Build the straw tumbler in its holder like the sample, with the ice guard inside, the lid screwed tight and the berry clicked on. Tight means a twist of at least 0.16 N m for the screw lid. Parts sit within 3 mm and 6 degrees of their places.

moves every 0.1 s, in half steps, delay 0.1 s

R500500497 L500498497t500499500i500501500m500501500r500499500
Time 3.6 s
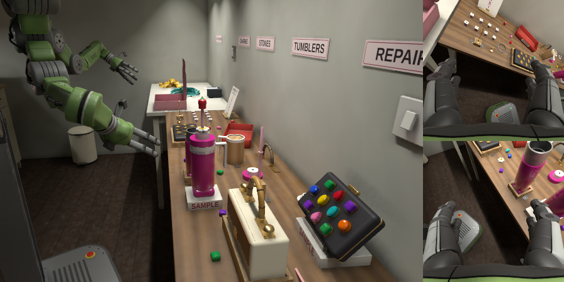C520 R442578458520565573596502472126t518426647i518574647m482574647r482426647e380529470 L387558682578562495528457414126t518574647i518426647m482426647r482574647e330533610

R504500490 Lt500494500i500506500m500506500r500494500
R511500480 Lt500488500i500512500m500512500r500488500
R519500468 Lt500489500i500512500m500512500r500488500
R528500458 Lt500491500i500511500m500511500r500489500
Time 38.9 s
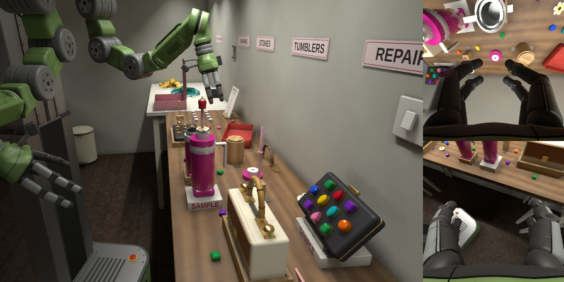C520 R418579400562565544556502417126t518426647i518574647m482574647r482426647e379530449 L505550502524596489499512599038t518527647i518473647m482473647r482527647e430528540

hold
B503500498
B510498492
B522496483
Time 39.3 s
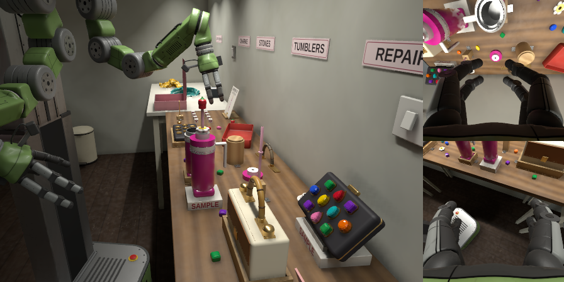C520 R418578400562565543556502417126t518426647i518574647m482574647r482426647e379530449 L506550501524596489500512599038t518527647i518473647m482473647r482527647e430527540

B533493474
B543492467
B549490462
B553489459
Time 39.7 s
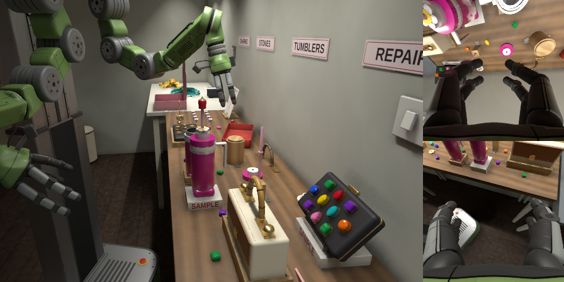C520 R424578390566565537548502412126t518426647i518574647m482574647r482426647e390530442 L521550482523596486509512599038t518527647i518473647m482473647r482527647e450527528

B552489459
Le490488505 B549490460
B544491464
B537492470
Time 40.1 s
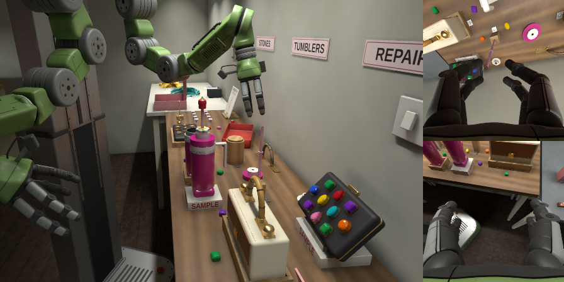C520 R430579376570565529537502407126t518426647i518574647m482574647r482426647e402530433 L537551457521596484520512597038t518527647i518473647m482473647r482527647e471526511

Le494490503 B528495479
Le499490501 B516497487
hold
hold
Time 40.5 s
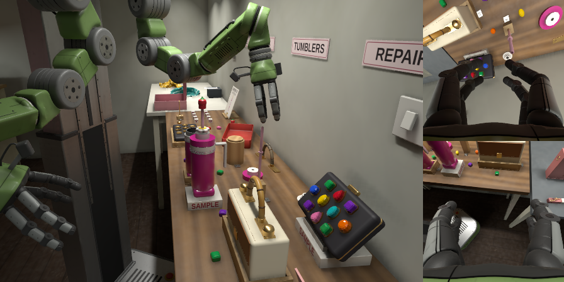C520 R432579371571565526533502406126t518426647i518574647m482574647r482426647e406529429 L543551446520597483525511596038t518527647i518473647m482473647r482527647e478525505

hold
hold
hold
hold
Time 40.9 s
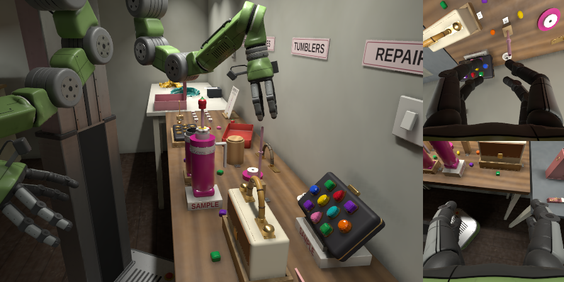C520 R430578372571565526533502406126t518426647i518574647m482574647r482426647e406529429 L541550448521596483525512596038t518527647i518473647m482473647r482527647e478525505

hold
hold
hold
hold
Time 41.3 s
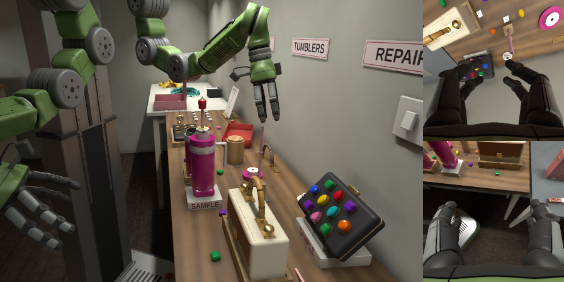C520 R431579371571565526533502406126t518426647i518574647m482574647r482426647e406530429 L542551447520596483525512596038t518527647i518473647m482473647r482527647e478525504

L517504508497494500500
L543514510494482500500
L561520511484458502500
L568526512475432504500
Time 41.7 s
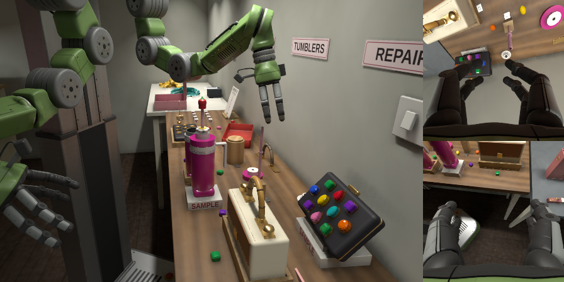C520 R431579371571565526533502406126t518426647i518574647m482574647r482426647e406530429 L549553448522596481510517598038t518527647i518473647m482473647r482527647e481525505

L566530515466418504500
L554532515462414505500
L546538515458412507500
L541544511455412510500
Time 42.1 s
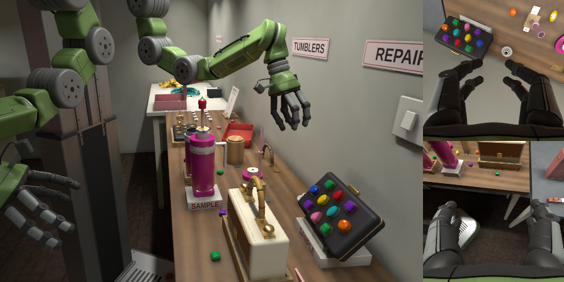C520 R431579371571565526533502406126t518426647i518574647m482574647r482426647e406530429 L561559450529592475459536584038t518527647i518473647m482473647r482527647e483527507

L536550509454414511500
L530556509452414513500
L522564509450416516500
L516564507448418517500
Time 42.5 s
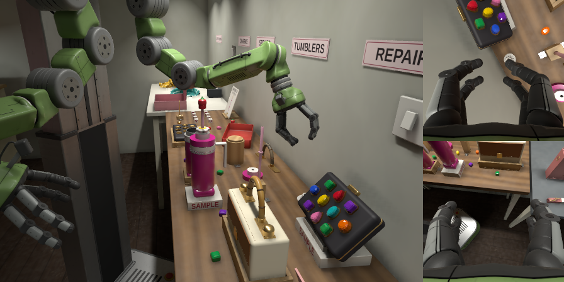C520 R431579371571565526533502406126t518426647i518574647m482574647r482426647e406530429 L569570451539586467418549529038t518527647i518473647m482473647r482527647e481532511

L510566507445422520500
L509564505443424520500
L507566507441424522500
L509570505443428523500
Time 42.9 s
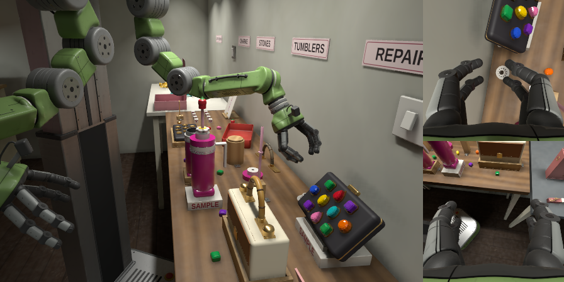C520 R431579371571565526533502406126t518426647i518574647m482574647r482426647e406530429 L572585451548577458415529455038t518527647i518473647m482473647r482527647e475539517

L510582507448438523500
L511588505458454518500
L510576504475474509500
L507554504
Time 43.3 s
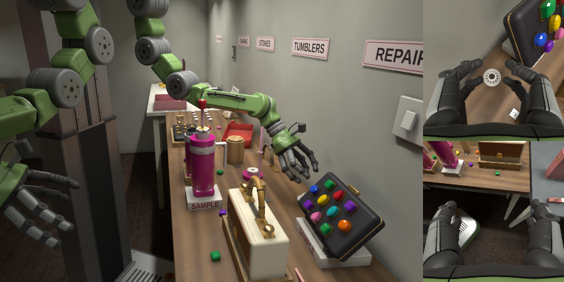C520 R431579371571565526533502406126t518426647i518574647m482574647r482426647e406530429 L575602452553571454434500425038t518527647i518473647m482473647r482527647e476542517

L503528503
hold
hold
L497500503500498500500
